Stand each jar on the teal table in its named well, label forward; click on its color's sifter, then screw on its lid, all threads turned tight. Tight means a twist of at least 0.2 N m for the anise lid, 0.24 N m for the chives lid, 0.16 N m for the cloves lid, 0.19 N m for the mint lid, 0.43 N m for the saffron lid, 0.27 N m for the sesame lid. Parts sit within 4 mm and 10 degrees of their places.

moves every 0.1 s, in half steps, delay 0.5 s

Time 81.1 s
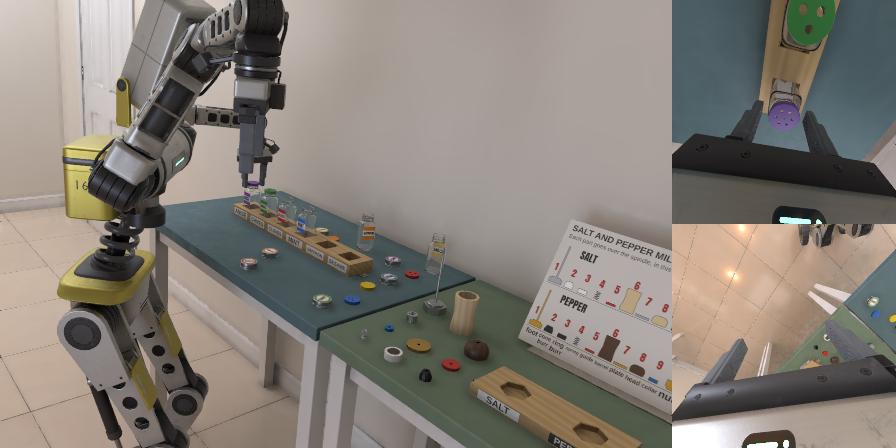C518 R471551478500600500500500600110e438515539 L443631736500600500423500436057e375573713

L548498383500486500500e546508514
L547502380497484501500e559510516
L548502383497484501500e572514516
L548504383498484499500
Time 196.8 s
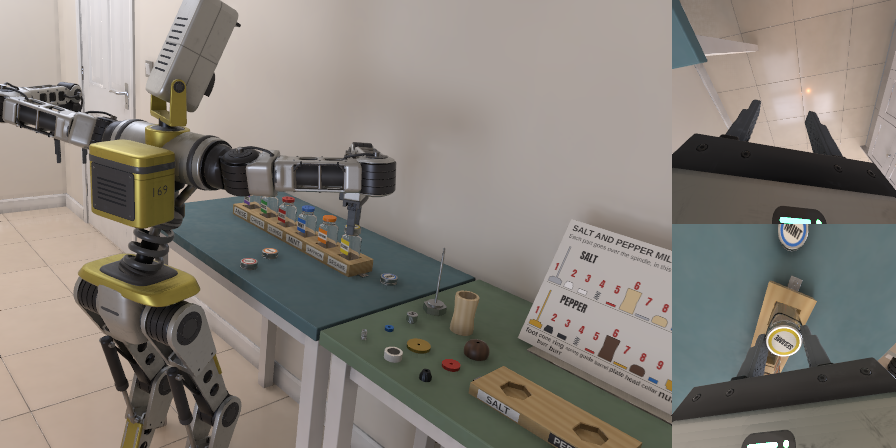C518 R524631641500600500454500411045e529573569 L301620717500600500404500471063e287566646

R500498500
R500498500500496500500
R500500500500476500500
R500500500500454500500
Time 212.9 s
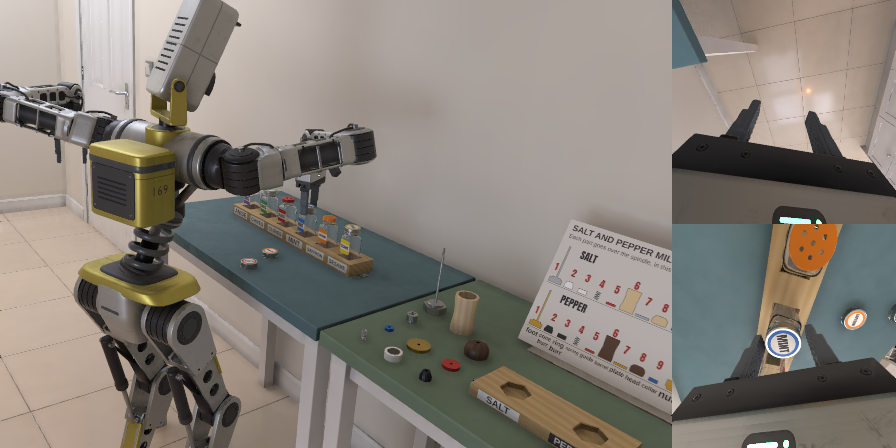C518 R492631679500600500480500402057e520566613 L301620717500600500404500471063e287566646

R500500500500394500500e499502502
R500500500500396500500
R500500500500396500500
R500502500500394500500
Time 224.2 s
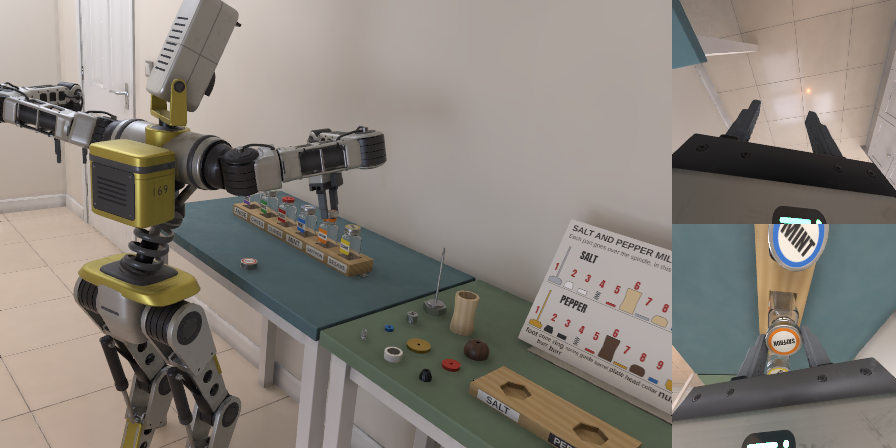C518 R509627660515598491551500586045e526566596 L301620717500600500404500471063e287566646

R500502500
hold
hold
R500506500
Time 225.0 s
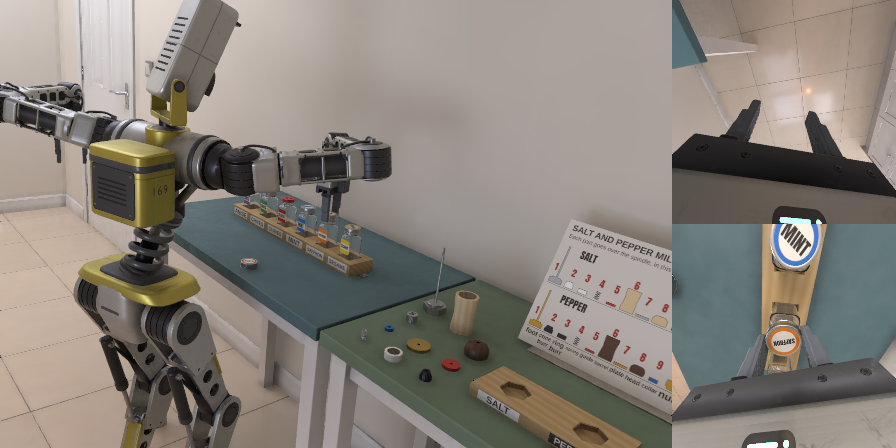C518 R508629660499600500551500586045e528569590 L301620717500600500404500471063e287566646

R500504500499592502500
R500504500500598500500
R500504500500600500500e499492497
R501504498500602500500
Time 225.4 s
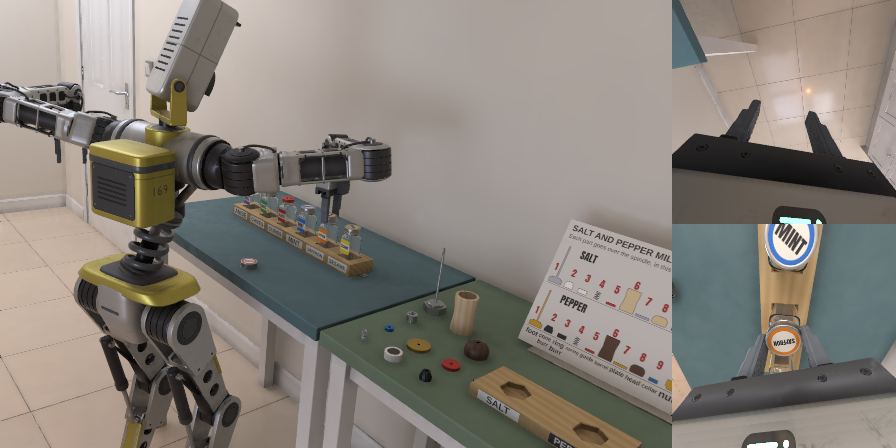C518 R508630660500600501563500578045e528569590 L301620717500600500404500471063e287566646

R501504498500602500500
R501504498500600500500
R501504498500600500500
R501504498500600500500e499496502
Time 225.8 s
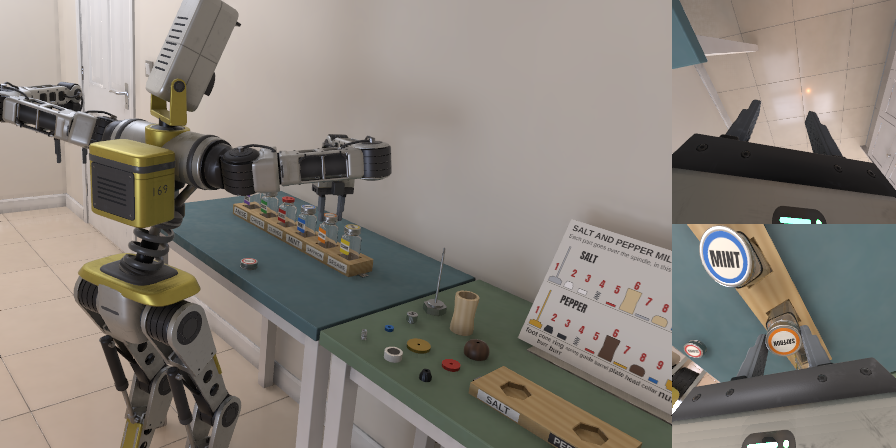C518 R508630660500600501598500520045e528568591 L301620717500600500404500471063e287566646

R501504498500600500500
R501504498500600500500
R501504498500602500500e499490497
R502504496500602500500
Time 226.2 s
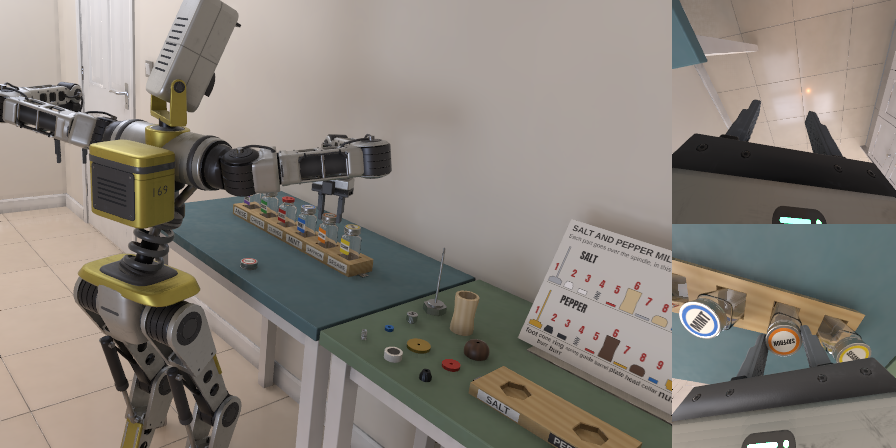C518 R508630660500600501585500447045e528568591 L301620717500600500404500471063e287566646

R502504496500600500500
R502504496498600499500
R502504496498598499500
R502504496498586499500
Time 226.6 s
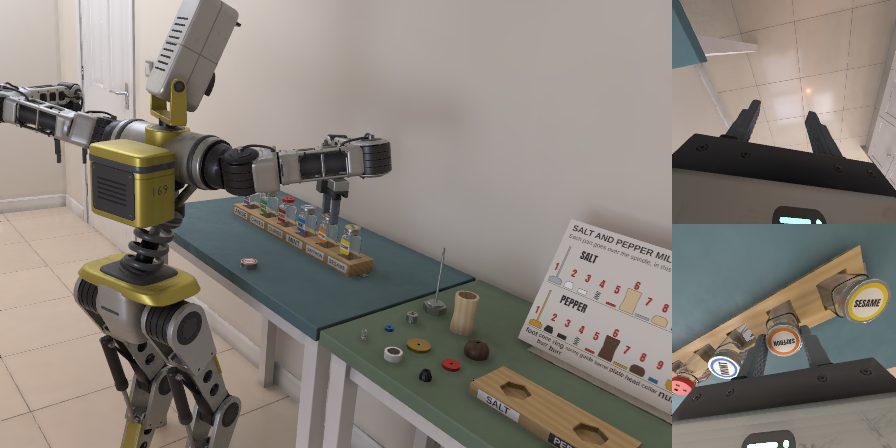C518 R508630660500600501525500403045e528566591 L301620717500600500404500471063e287566646

R502504496498568499512
R502504496498540499500
hold
hold
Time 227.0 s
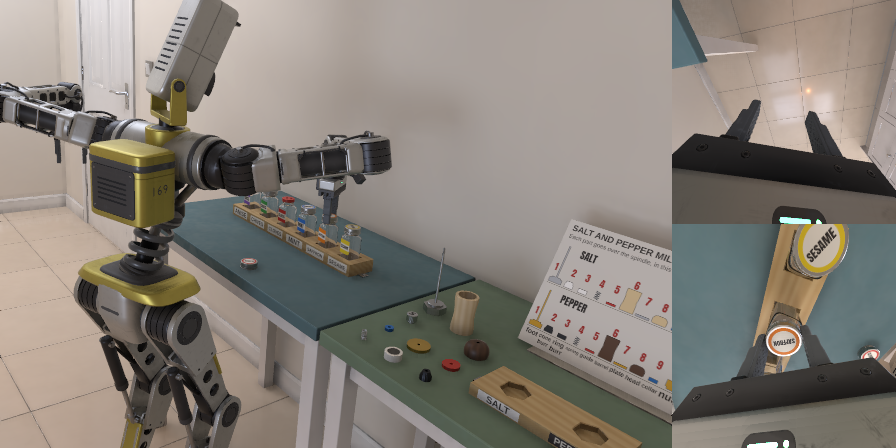C518 R508631660500600500451500413045e528566591 L301620717500600500404500471063e287566646

R500500500500496500500
R500500500500472500500e499496502
R500500500500442500500
R499498502500418500500
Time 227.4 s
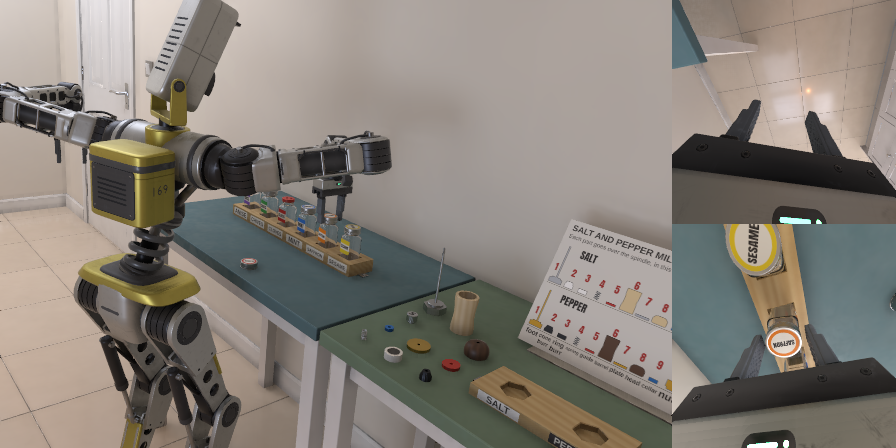C518 R508631660500600500420500440057e528566591 L301620717500600500404500471063e287566646

R500500500500402500500
R500500500500396500500e500502500
R500500500500396500500
R499500502500396500500
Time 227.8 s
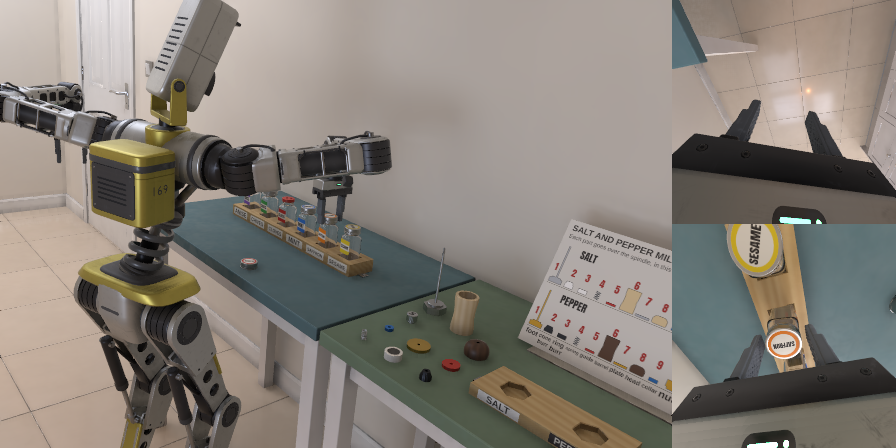C518 R508631659500600500430500428057e527565591 L301620717500600500404500471063e287566646

R500500500500394500500
R500500500500394500500e501502498
R500500500499394502500
R500500500499394502500
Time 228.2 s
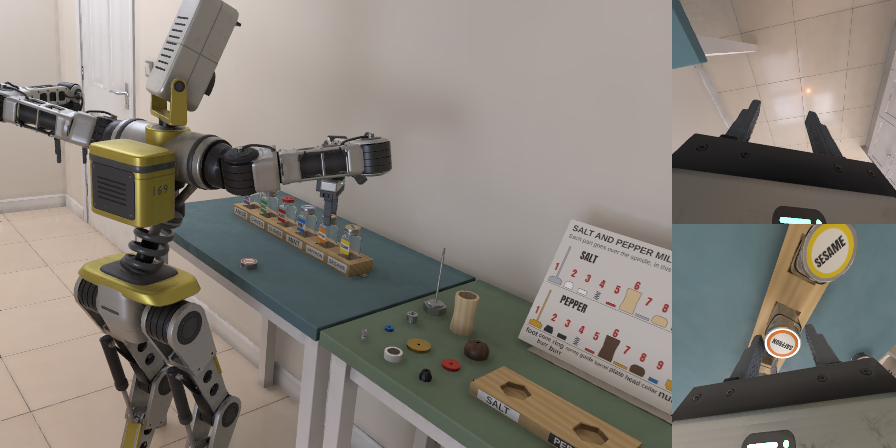C518 R508631660500600500497500400057e528566591 L301620717500600500404500471063e287566646

R500500500500396500500
R500500500502396501500e499500502
R500500500502394501500
R500500500500394500500
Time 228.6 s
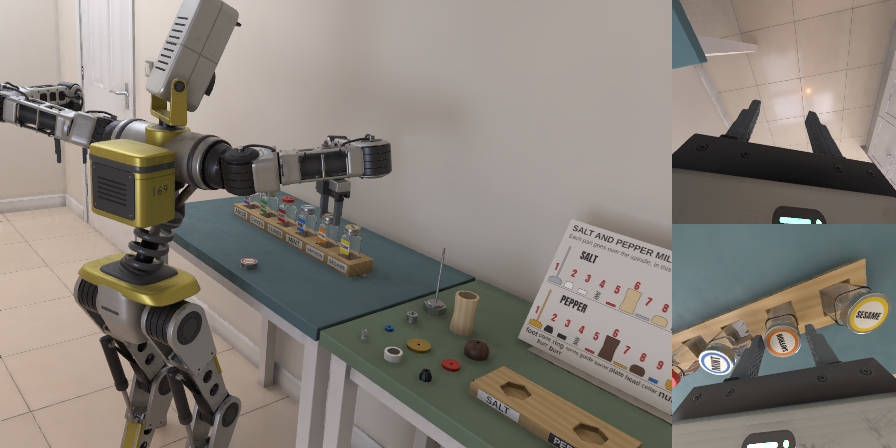C518 R508631660500600500570500429057e528568591 L301620717500600500404500471063e287566646

R500500500500398500500
R499500502500412500500
R500500500500430500477
R500500500500460500500e499496502
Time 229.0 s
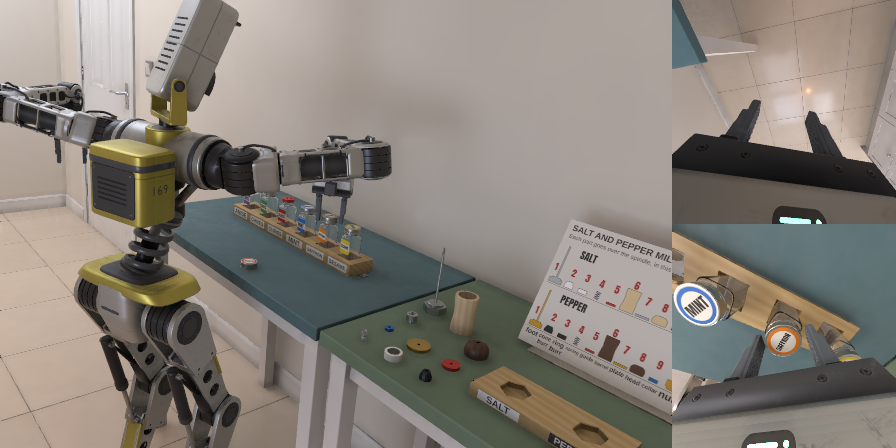C518 R508631660499600500600501501057e528568591 L301620717500600500404500471063e287566646

R500500500500486500500
hold
R500500500500506500490
R500502500500530500490
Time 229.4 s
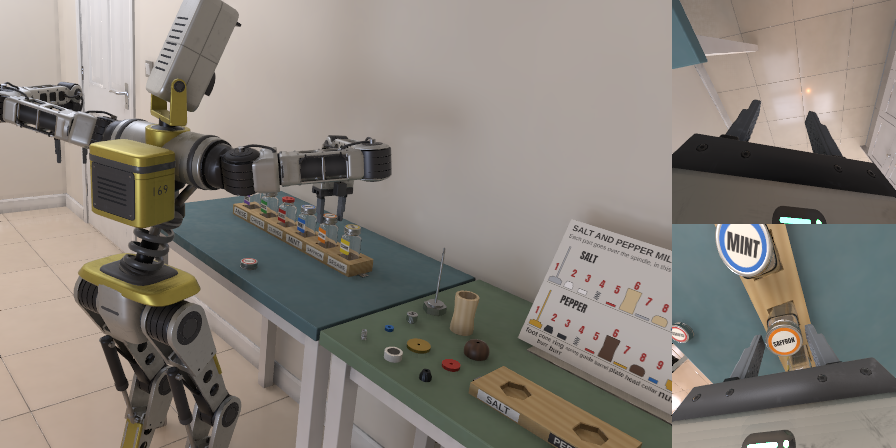C518 R508631660500600500575500567057e528570591 L301620717500600500404500471063e287566646

R500502500500556500500
R500504500500580500500
R500504500500596500500
R501504498500602500500e499490497
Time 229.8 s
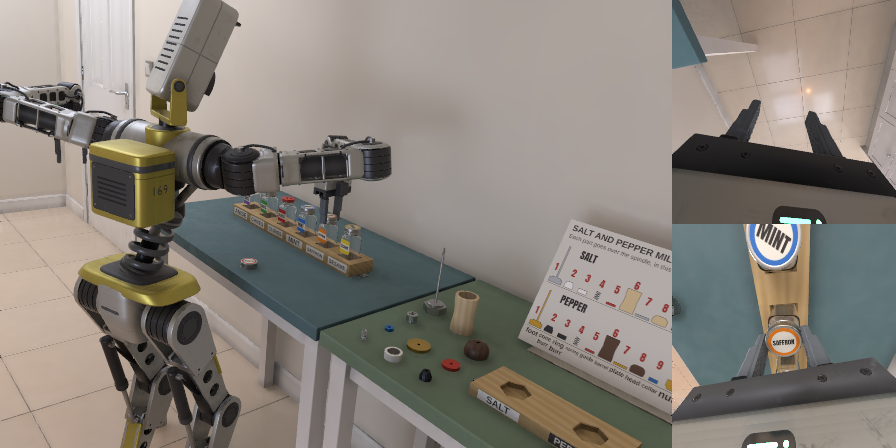C518 R508631660500600500566500575045e528569591 L301620717500600500404500471063e287566646

R501504498500604500500
R500504500498604499500
R501504498498602499500
R501504498498602499500
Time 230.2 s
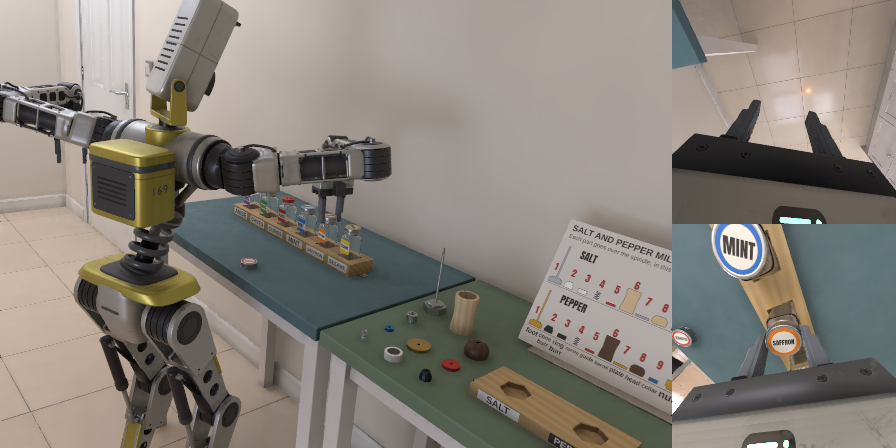C518 R508631660499600500594501535045e528569591 L301620717500600500404500471063e287566646

R501504498498604499500
R501504498498604499500e498492504
R501504498498604499500
R501504498497604501500
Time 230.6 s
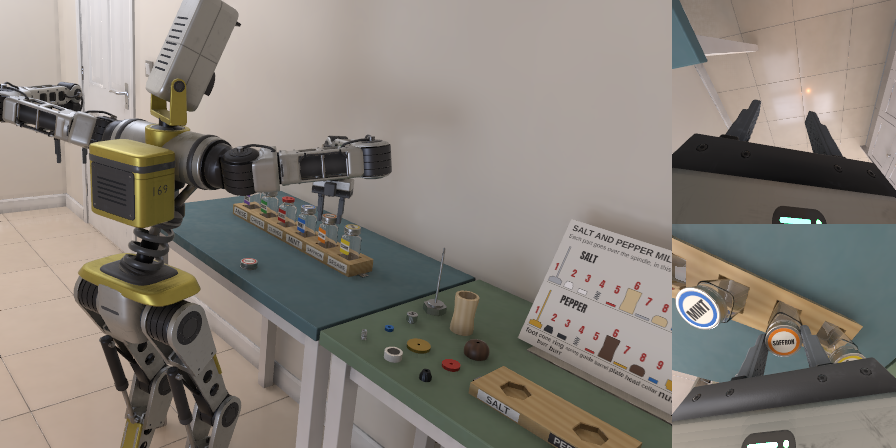C518 R508631660499600501591501459045e528568591 L301620717500600500404500471063e287566646

R501504498497602501500
R502504496497602501500e497494505
R502504496497602501500
R502502496497590501500
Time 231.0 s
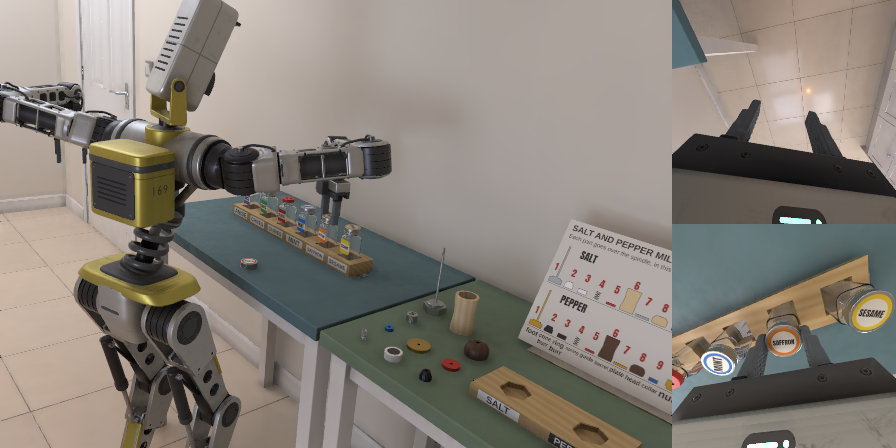C518 R508631660500600501535501406045e528567591 L301620717500600500404500471063e287566646

R502502496499576502500
R502502496499554502490
R505502494500534500490
R503502495500518500490
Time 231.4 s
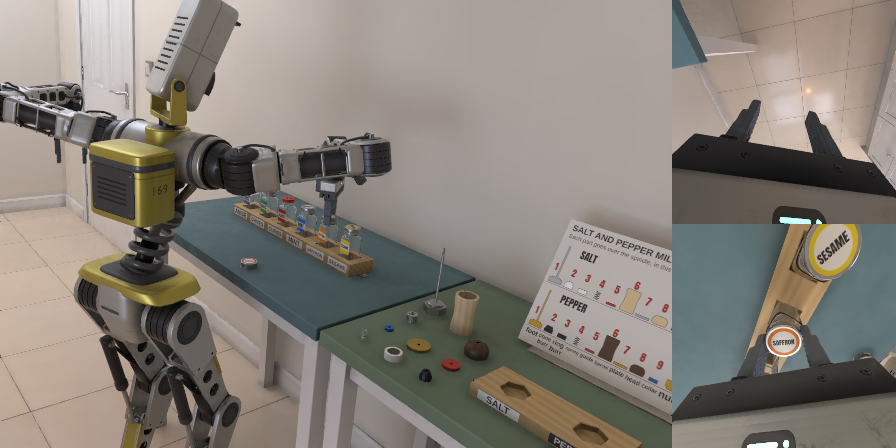C518 R508632660501600501460501408045e528566591 L301620717500600500404500471063e287566646

hold
hold
hold
hold
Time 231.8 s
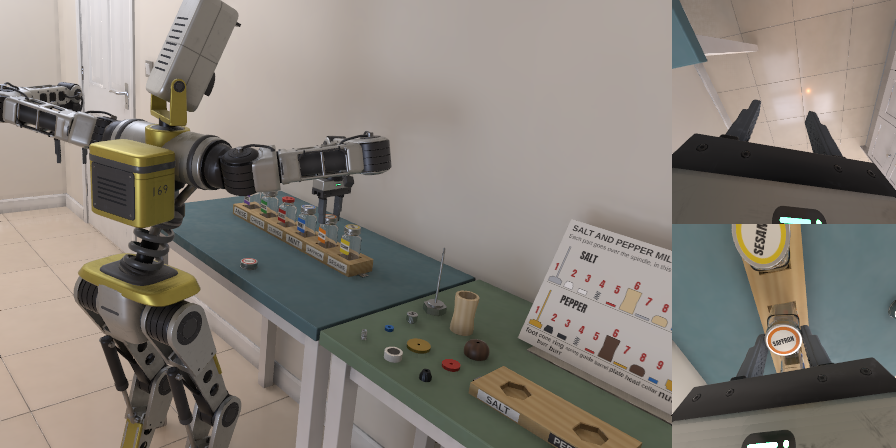C518 R508632660500600500424500436046e528566591 L301620717500600500404500471063e287566646

R502502496498486499500
R502502496498472499518
R502502496500478500500e499492497
R501500498500492500500
hold
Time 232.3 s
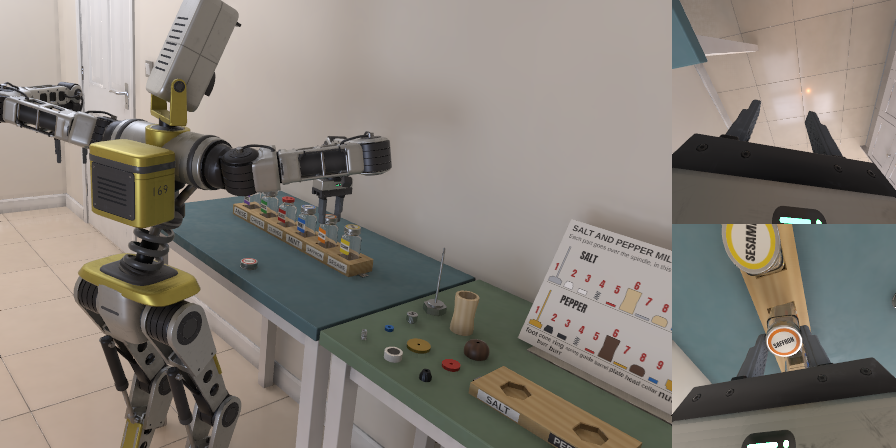C518 R508632660500600501421500439045e528566591 L301620717500600500404500471063e287566646

R499498502
R500488500500498500500
R498472499500494500500
R488454492499480497500
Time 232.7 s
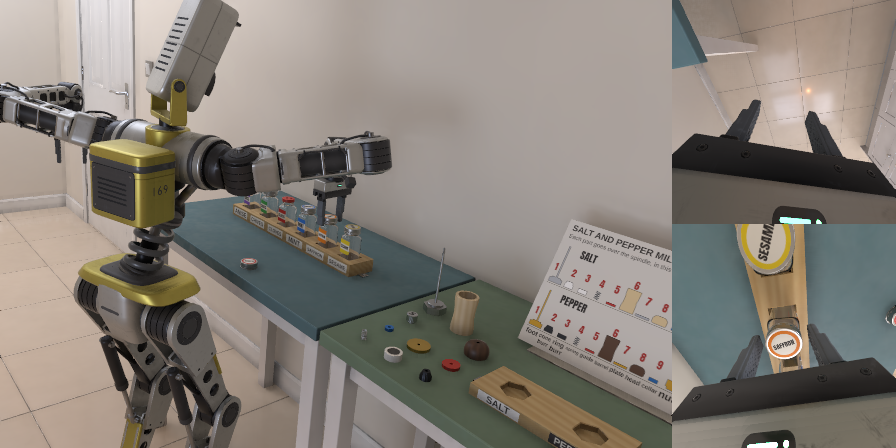C518 R508632660500600500430500428063e527565591 L301620717500600500404500471063e287566646

R478448487497462496500
R464466478493438496500
R452490471491416496507
R446504469489406495500
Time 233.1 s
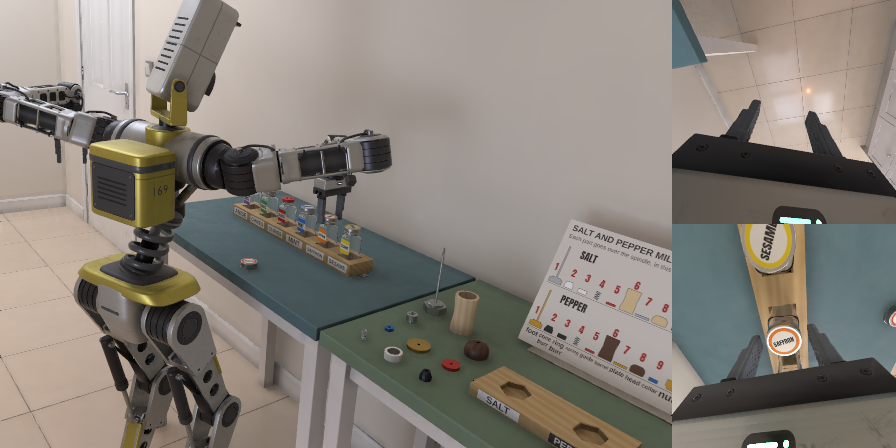C518 R508629660500600500432500427063e527564591 L301620717500600500404500471063e287566646

R446512466488404496500
R446520466487404500500e495498518
R447524467484406501500
R446526469482406500500
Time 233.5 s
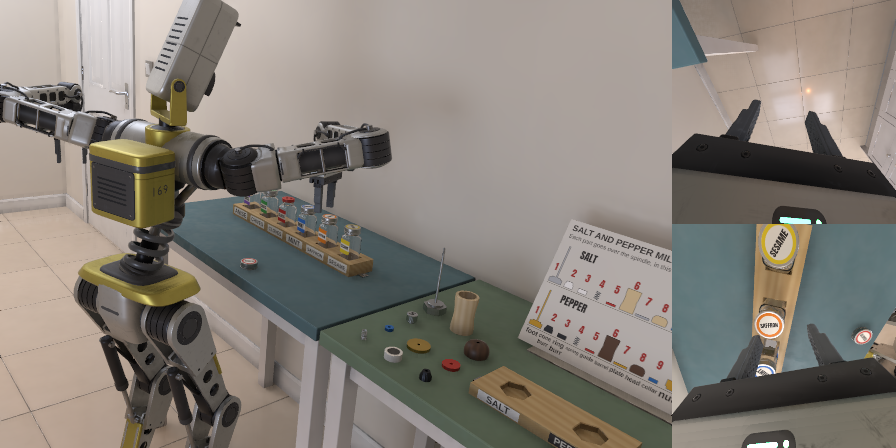C518 R500621655504600497471498404070e527561590 L301620717500600500404500471063e287566646

R445528468481406502500
R446528466480406504500
R446528466479406505500e486506545
R446528466479406507500e482506549
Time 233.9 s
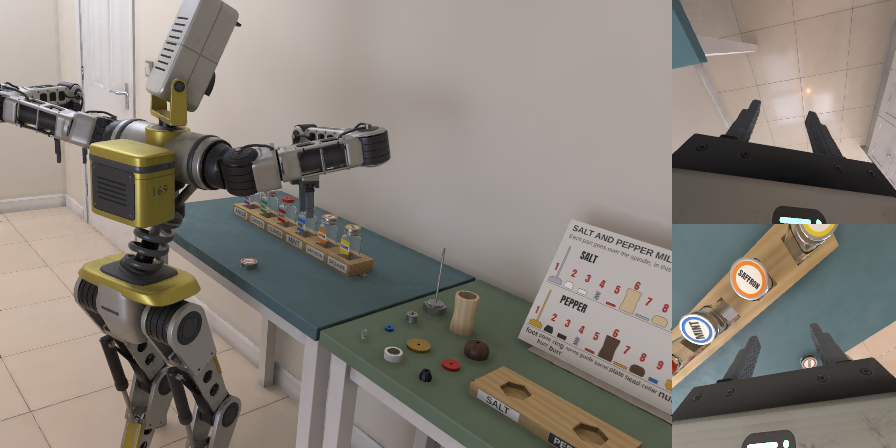C518 R488625647510599492543488410070e526561595 L301620717500600500404500471063e287566646

R446528466476406508500e477508555
R446528466474408507500
R446526469473410509500
R450526470474414512500
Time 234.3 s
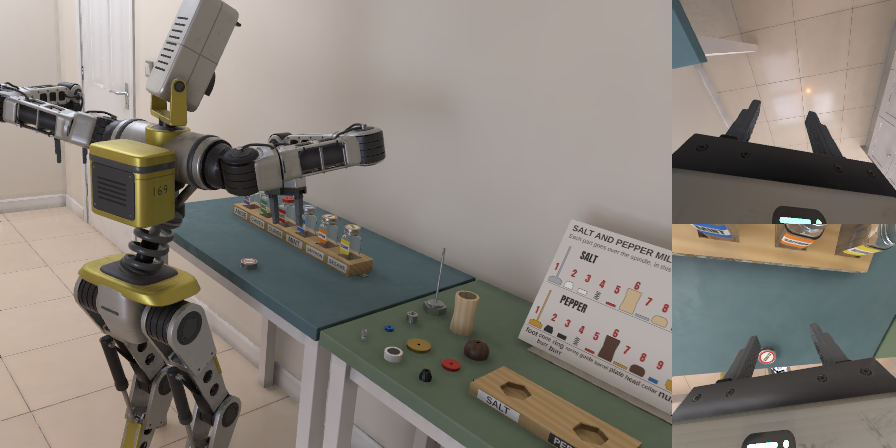C518 R476631640516598486591480464070e523563604 L301620717500600500404500471063e287566646

R455528473477424511500
R466528478480444508500
R478528487487464504500
R488524492494482504500
